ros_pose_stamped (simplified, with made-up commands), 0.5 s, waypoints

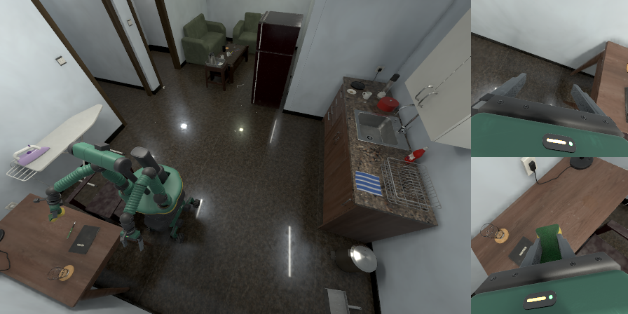R 444 -446 1042, 48 -32 -82, -55 -84 0, 37. L 437 249 1028, 49 7 -87, 13 -99 0, 110. Base. Camera 369 962 2339, -54 -18 -82, -32 95 0
right_pose: {position: {x: 0.4439, y: -0.4462, z: 1.0420}, orientation: {x: 0.913, y: -0.272, z: 0.291, w: 0.086}}
right_gripper: {position: 0.0373}
left_pose: {position: {x: 0.4373, y: 0.2487, z: 1.0283}, orientation: {x: -0.964, y: -0.065, z: -0.257, w: 0.017}}
left_gripper: {position: 0.1100}
base: {forward: 0.0000, left: 0.0000, turn_left: 0.000}

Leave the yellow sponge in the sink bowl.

right_pose: {position: {x: 0.4452, y: -0.4471, z: 1.0422}, orientation: {x: 0.913, y: -0.272, z: 0.291, w: 0.085}}
right_gripper: {position: 0.0358}
left_pose: {position: {x: 0.4374, y: 0.2488, z: 1.0281}, orientation: {x: -0.964, y: -0.065, z: -0.257, w: 0.016}}
base: {forward: 0.0002, left: 0.0001, turn_left: 0.001}
